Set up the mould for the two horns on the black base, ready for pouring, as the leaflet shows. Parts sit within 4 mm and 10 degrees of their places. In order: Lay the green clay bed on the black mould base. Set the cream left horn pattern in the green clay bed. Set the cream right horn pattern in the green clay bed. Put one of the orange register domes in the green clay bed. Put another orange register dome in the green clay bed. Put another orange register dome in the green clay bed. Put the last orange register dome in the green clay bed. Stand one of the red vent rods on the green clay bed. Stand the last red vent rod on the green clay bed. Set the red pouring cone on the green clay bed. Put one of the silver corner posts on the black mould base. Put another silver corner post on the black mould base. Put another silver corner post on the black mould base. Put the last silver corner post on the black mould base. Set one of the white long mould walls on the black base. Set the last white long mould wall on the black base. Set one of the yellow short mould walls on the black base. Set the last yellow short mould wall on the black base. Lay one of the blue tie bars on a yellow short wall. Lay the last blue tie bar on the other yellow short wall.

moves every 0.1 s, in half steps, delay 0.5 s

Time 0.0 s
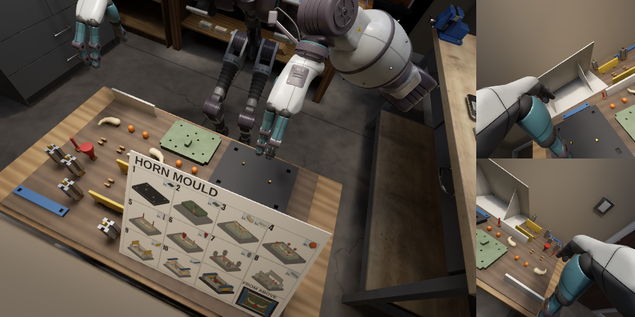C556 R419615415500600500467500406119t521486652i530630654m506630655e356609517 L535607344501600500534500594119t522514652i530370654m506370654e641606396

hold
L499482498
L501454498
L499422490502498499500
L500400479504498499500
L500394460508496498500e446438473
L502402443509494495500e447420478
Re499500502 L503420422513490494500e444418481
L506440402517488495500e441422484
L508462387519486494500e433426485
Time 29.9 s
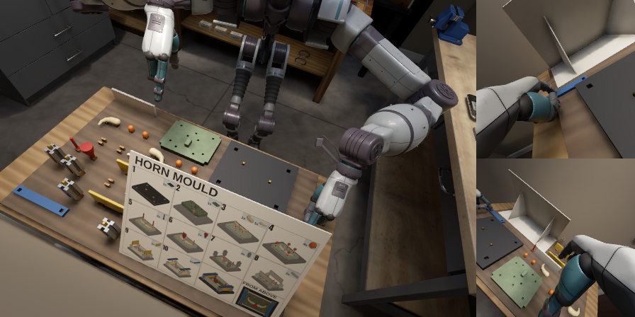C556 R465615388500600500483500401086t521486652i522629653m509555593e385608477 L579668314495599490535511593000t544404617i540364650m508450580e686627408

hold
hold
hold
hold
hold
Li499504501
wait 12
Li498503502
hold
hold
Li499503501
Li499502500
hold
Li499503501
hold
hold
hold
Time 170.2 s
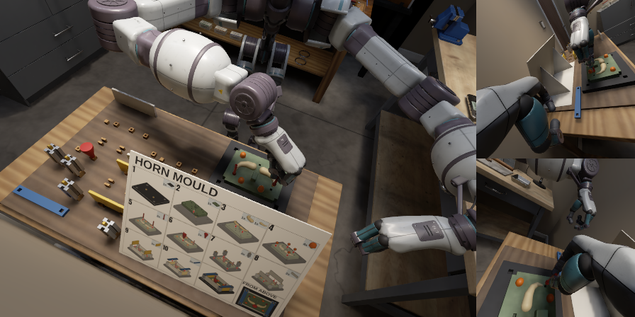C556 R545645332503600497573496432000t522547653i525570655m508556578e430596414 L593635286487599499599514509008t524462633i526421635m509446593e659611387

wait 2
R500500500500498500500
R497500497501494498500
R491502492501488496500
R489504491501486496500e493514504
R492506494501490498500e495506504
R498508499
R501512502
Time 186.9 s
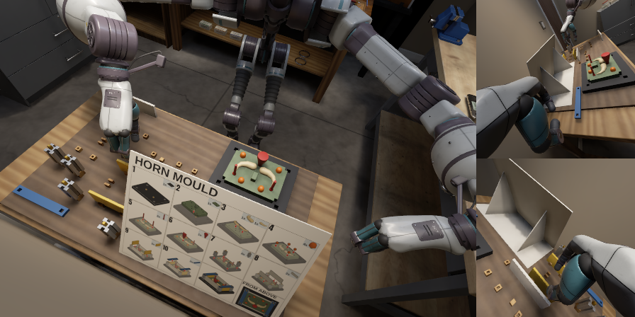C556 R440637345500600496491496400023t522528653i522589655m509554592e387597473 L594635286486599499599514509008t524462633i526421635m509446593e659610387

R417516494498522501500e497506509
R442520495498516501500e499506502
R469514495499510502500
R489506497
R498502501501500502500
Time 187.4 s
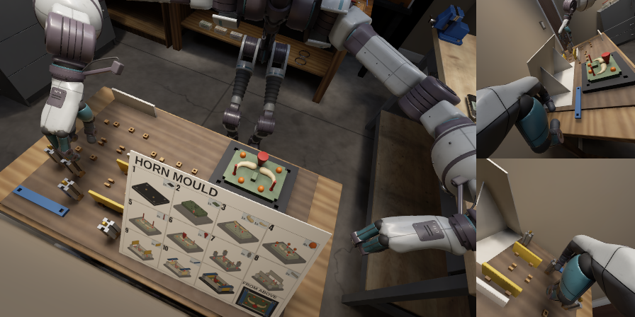C556 R414638343499600496468495405023t522528653i522589655m509554592e385598478 L594634286486599499599514509008t524462633i526421635m509446593e659610387

hold
hold
hold
R498506501
R494514500
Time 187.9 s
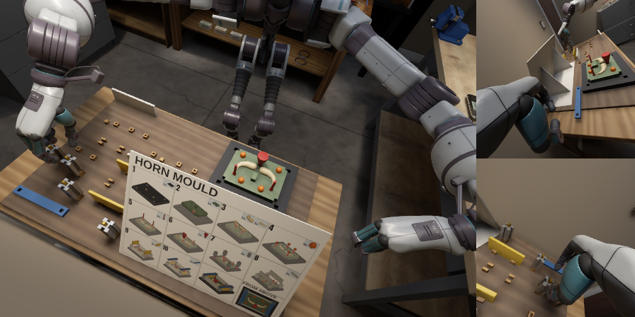C556 R403642342498600495459495409023t522528653i522588655m509554592e385599479 L594635286486599499599514509008t524462633i526421635m509446593e659610387

R494534500
R498550501
R500552500
R500538500
R500518500
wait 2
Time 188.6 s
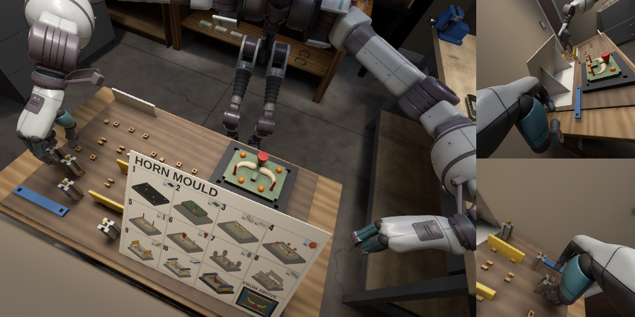C556 R402645342498600495459495409023t522528653i522589655m509554592e385600479 L594635286486599499599514509008t524462633i526421635m509446593e659610387

R500500500t500501500i500499500
Rt500504500i501496500
hold
Rt499504500i500496500
Rt499503500i500496500
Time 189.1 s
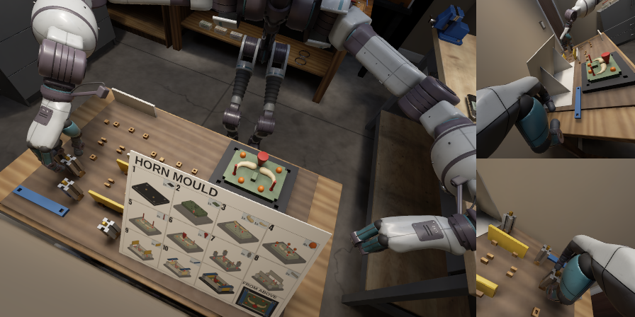C556 R402653342498600495459495409023t522528653i522588655m509554592e385602480 L593635286486599499599514509008t524462633i526421635m509446593e659610387

Rt500503500i500496500
Rt500503500i500496500
Rt500504500i500496500
Ri500496500
Rt500504500i500501500
Rt500501499i500497499
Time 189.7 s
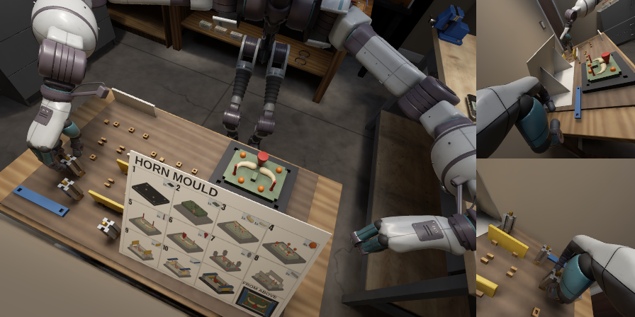C556 R402653342498600495459495409015t521533653i523583655m509554592e385602480 L593635286487599499599514509008t524462633i526421635m509446593e659610387

Rt500506498i501493498m500500498
Rt501509498i502487497m500499496
Rt501511497i502488497
R500496500t501511497i502488497m500500496
R500480500t501512497m500500496
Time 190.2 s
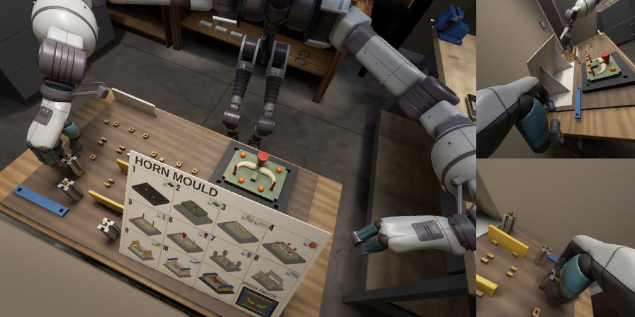C556 R402653342498600495459495409011t521536653i523581655m509554592e385602480 L593635286487599499599514509008t524462633i526421635m509446593e659610387

R503462503m500500496
R521448515i502487496m500500496e498480509
R543450531t501508498i501492498m500500496
R566458545t500504499i500495499m500500496
R583474554t501506499i501494499m500500497
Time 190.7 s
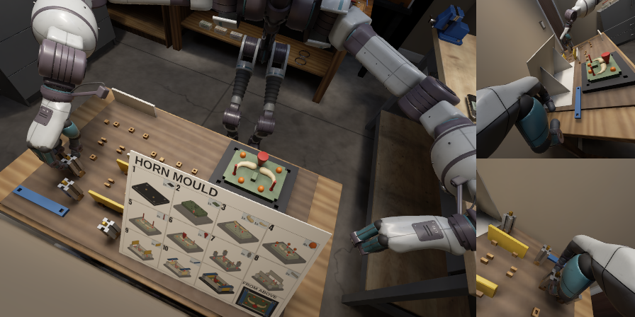C556 R402653342498600495459495409008t522537653i524579654m509553588e385602480 L593635286487599499599514509008t524462633i526421635m509446593e659610387

R595482557t501508498i501492498m500501497
R598488556t501509498i501490497
R602490553t501511498i501489497m500502499e499492498
R604492548t502512497i502488497m500501499e504488486
R607494543t502513497i502488497e507486475
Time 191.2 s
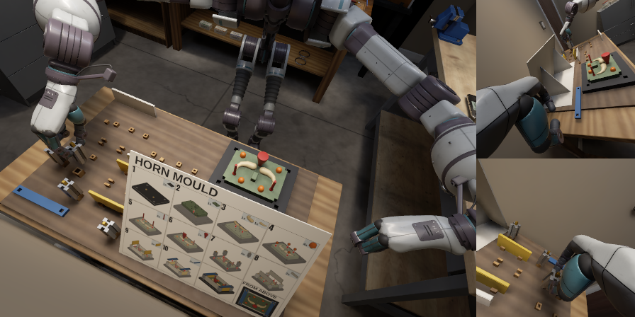C556 R412642349497600495459494409009t521537653i523579655m509554581e384599484 L593635286486599499599514509008t524462633i526421635m509446593e659610387

R608496540e512486463
R610500538e513490454
R612500531e518490442
R612500525e523486432
R613502522e529480424
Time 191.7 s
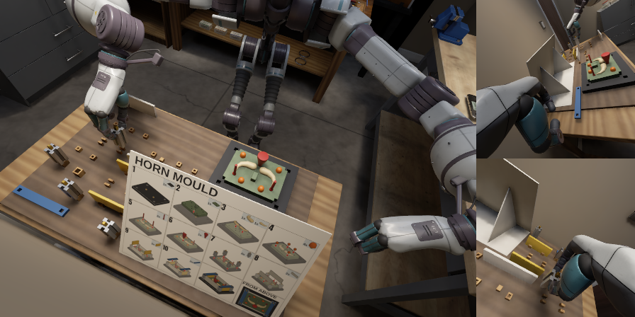C556 R437639362497600494459494409010t521537653i523578655m509556579e384597482 L593635286487599499599513509008t524462633i526421635m509446593e659610387

R615504520e537478416
R615504513e545484407
R616504509e552482403
R614506505e560486400
R615508501e571486397
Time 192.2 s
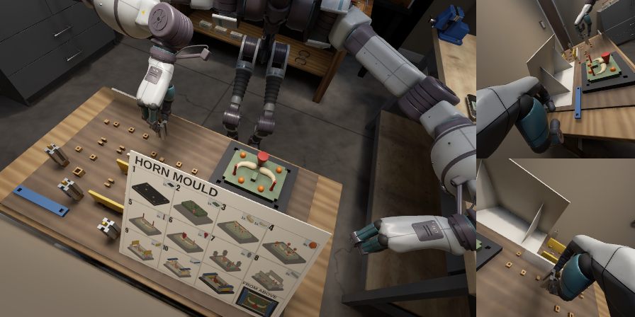C556 R463638369497600494459494409009t522537653i524578655m509555578e388595471 L593635286487599499599514509008t524462633i526421635m509446593e659610387

R612512497501500498500e575492402
R605518493e577496410
R592522493e572502422
R565526493e555502446
R538524495e532504469
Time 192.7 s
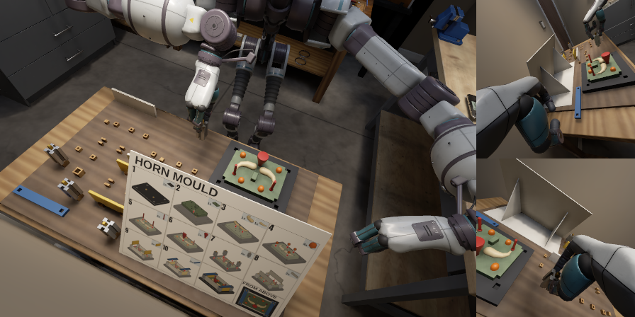C556 R492639372497600495459494409009t522537653i524578655m509555578e400590447 L593635286487599499599513509008t524462633i526421635m509446593e659610387

R515516500e513506488
R505510503e503510495
hold
hold
hold
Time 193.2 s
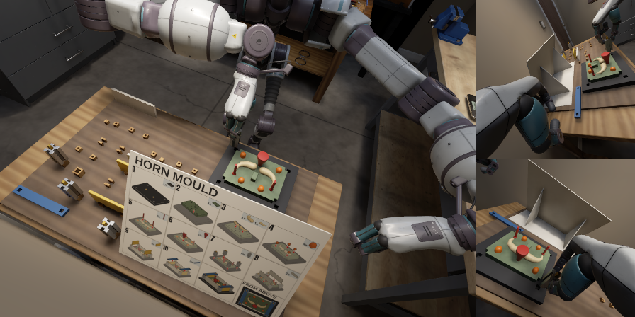C556 R517644370498600495458495409009t522537653i524578655m509555578e418589426 L594635285487599499599513509008t524462633i526421635m509446593e659610387

hold
hold
hold
R498500501
R496500501502504499500
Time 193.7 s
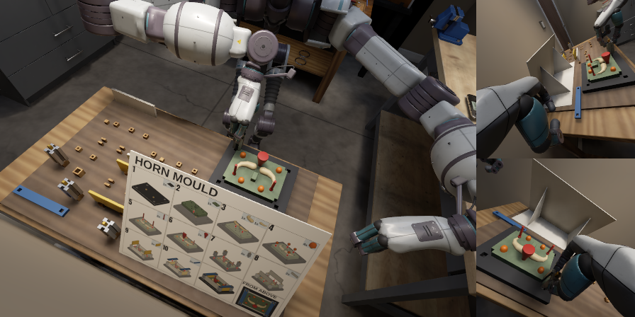C556 R519647370498600495459495409009t522537653i524578655m509555578e419590424 L593635285487599499599514509008t524462633i526421635m509446593e659610387

R495502504502506499500
R498506501
R500510500
R500512500
R500512500
R500512500
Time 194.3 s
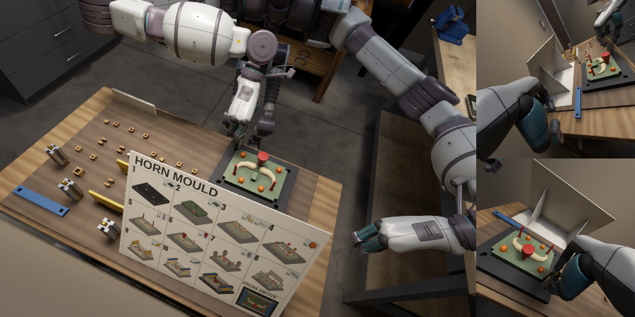C556 R518647370498600496457496410009t522537653i524578655m509555578e419591424 L593635286487599499599514509008t524462633i526421635m509446593e659610387

R500512500
R500512500
R500508500
hold
hold
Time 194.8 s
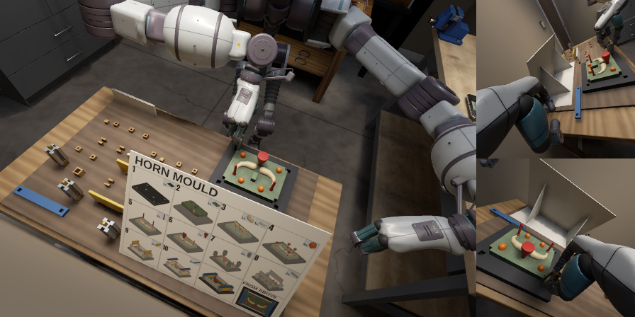C556 R518650371498600496456496410009t522537653i524578655m509555578e419593424 L593635286487599499599514509008t524462633i526421635m509446593e659610387

hold
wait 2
R500502500t501506498i501494498
Rt500499500i500499500
Ri500501500
R500500500t500499500
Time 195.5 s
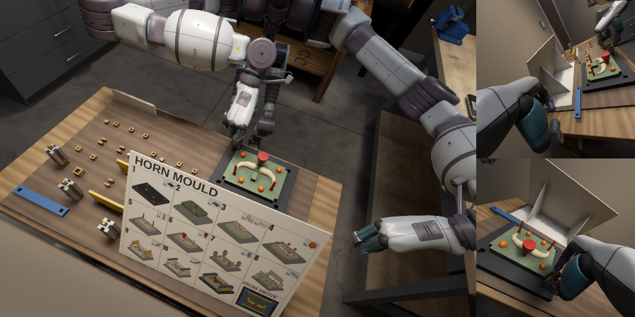C556 R518652371498600496456496410009t522537653i524579655m509555578e419594424 L593635286487599499599514509008t524462633i526421635m509446593e659610387

Rt500499500i500501500
hold
Rt500495500i499505500m500500501
Rt500494500i499507499m500499507
Rt500495500m500498509
Rt500498500i499502500m500498509
R498486501m500500507
R493462498m499501505e496478507
R477440492499500498500t500498500i500501500m500500503e477466526
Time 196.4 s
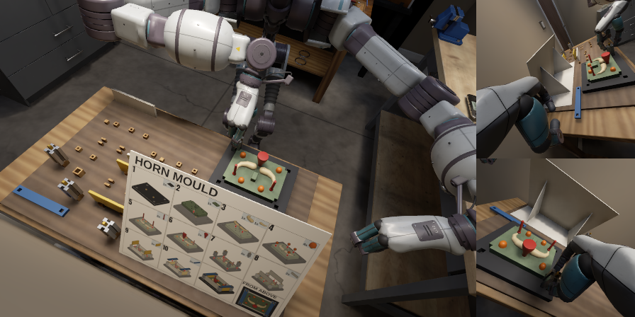C556 R518652371498600496456496410017t521532653i523584655m509555580e419594424 L593635286487599499599514509008t524462633i526421635m509446593e659610387

R451430483498500494500m500501502
R423442473495498491500
R404466464494498487500
R399486455493498485500e427520589
R399496451494500487500e434522585
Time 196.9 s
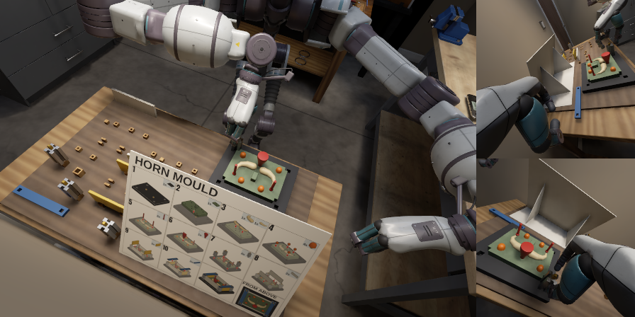C556 R517647370498600496456496410020t521530653i522587655m509554591e419592424 L593635286486599499599514509008t524462633i526421635m509446593e659610387

R403500448492500488500e446526577
R405500443492498486500e456526570
R406500439492498486500
R407500434492500486500
R412504430492500486500
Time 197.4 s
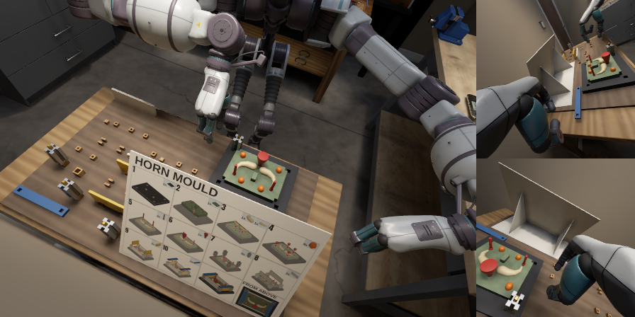C556 R496637362508599492457496410023t521528653i522588655m509555592e403591442 L593635286487599499599514509008t524462633i526421635m509446593e659610387

R417502427492498486500e484516530
R422502423492498486500e492514515
R425502418492500486500e499510502
R430504415492500486500
R434504413492500486500
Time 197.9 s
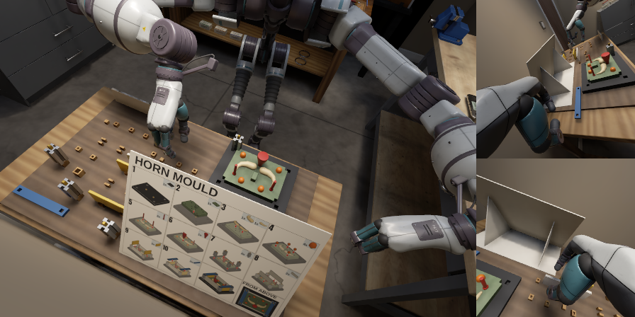C556 R473637347520597487457496410023t521528653i522588655m509555592e393597459 L593635286487599499599514509008t524462633i526421635m509446593e659610387

R439510410492500488500
R444510406492500488500e518516463
R451512408492500488500e521514460
R457514415492500488500e524514455
R468516430493500492500
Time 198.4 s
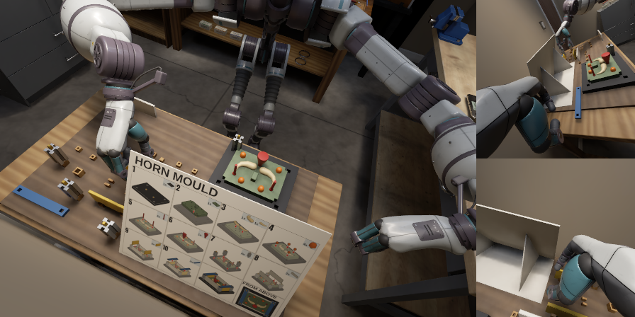C556 R452637324533592481458496409023t521528653i522588655m509555592e392602460 L593635286487599499599514509008t524462633i526421635m509446593e659610387

R481520451494500495500
R491516471497500497500
R498510488
hold
hold
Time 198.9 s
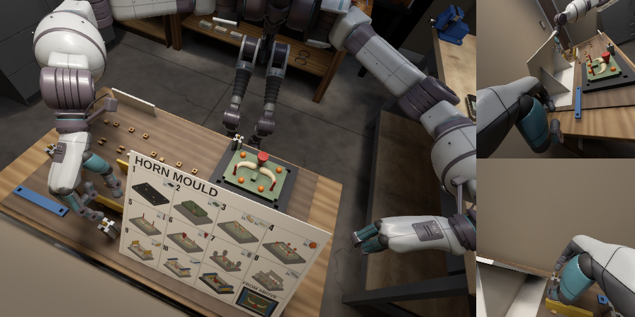C556 R440640304542588477459496409023t521528653i522588655m509555592e396605452 L593635286487599499599513509008t524462633i526421635m509446593e659610387

hold
hold
hold
R499506498
R499514496
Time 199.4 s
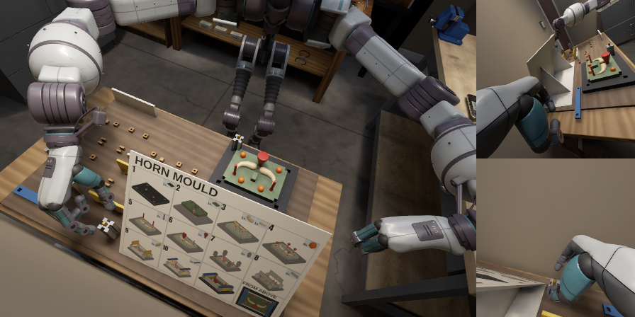C556 R438642299544587476459495409023t521528653i522588655m509555592e399607447 L593635286487599499599514509008t524462633i526421635m509446593e659611387

R499534496
R499550498
R498552501
R500536500e500508500
R500518500
hold
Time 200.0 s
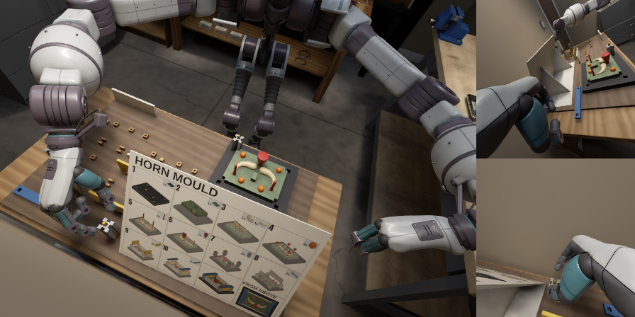C556 R438645298544587476459495409023t521528653i522588655m509555592e399609447 L594635286486599499599514509008t524462633i526421635m509446593e659611387

hold
R500500500t500502500i500498500
Rt500505500i500495500
hold
Rt500504500i500495500
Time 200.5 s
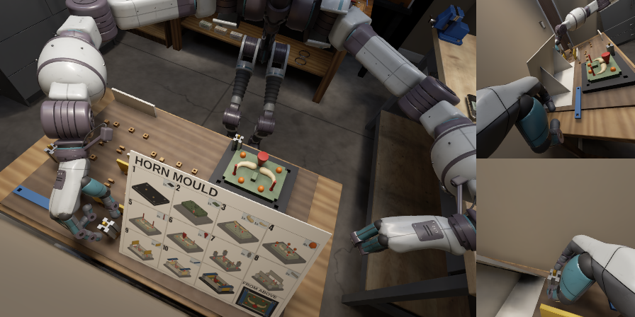C556 R438653298544587476459495409023t521528653i522588655m509555592e399611447 L593635286487599499599514509008t524462633i526421635m509446593e659610387

Rt500503500i500495500
Rt500503500i501495500
Rt500503500i501495500
Rt500503500i501494500
Rt500501500i500497500
Rt501506499i501493498m500500498
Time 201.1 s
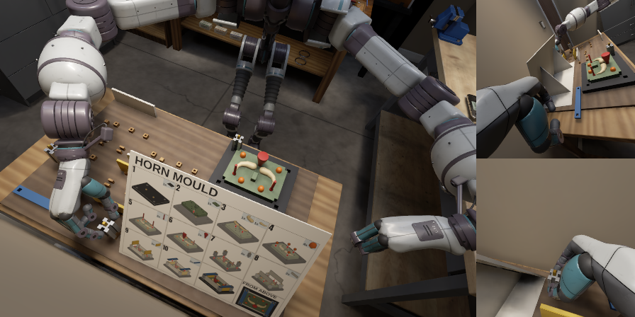C556 R438653298544587476459495409015t521533653i523582655m509555592e399611447 L593635286487599499599514509008t524462633i526421635m509446593e659610387

Rt501511497i502488496m500499496
Rt501513496i502486495
R501496502t501514497i502485496m500500496
R501480502t501514497i502486496m500500496
R501458502m500500496
R501436510m500500496
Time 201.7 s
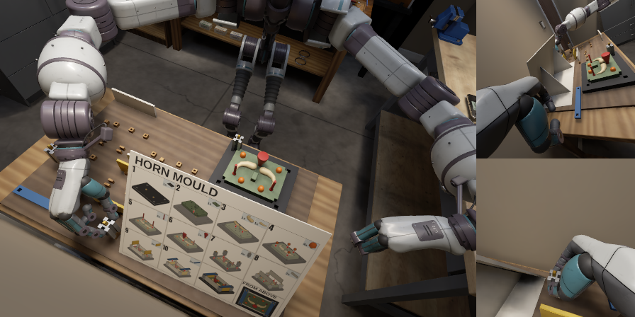C556 R438653298544587476459495409011t522535653i523578655m509555592e399611447 L593635286487599499599514509008t524462633i526421635m509446593e659610387

R501428525
R505432551m500500496e476472539
R508442575e465472563
R514464594500498500500m500500496e460482575
R521484602e460494583
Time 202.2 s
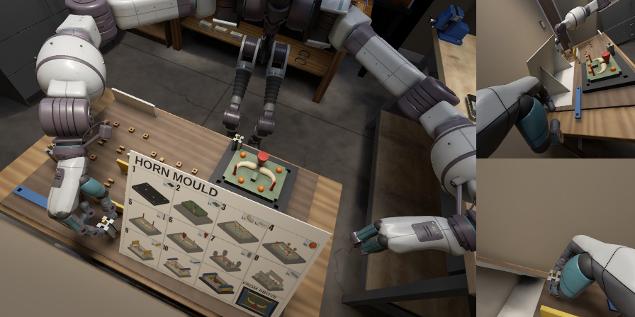C556 R438650298544587475459495409009t522536653i523577655m509554586e399610447 L593635285487599499599513509008t524462633i526421635m509446593e659610387

R529498604e464500582
R539500601m500501499e471500571
R552502595e478502559
R565502585e483498549
R580502572
